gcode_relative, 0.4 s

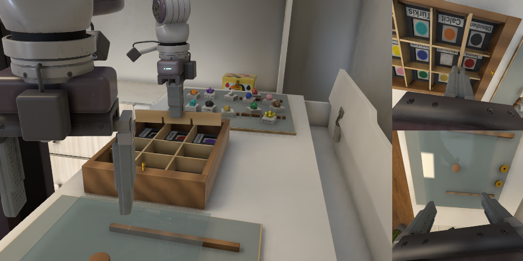R 341 -480 171, 0 0 -100, 96 27 0, 94. L 313 7 98, 5 -1 -100, 0 100 -1, 3. Base. Camera 519 -747 361, -19 91 -37, 98 22 2

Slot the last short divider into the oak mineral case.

T2 G91 G1 X-1.0 Y0.7 Z-9.3 A0.0 B0.0 C0.0 S0.0
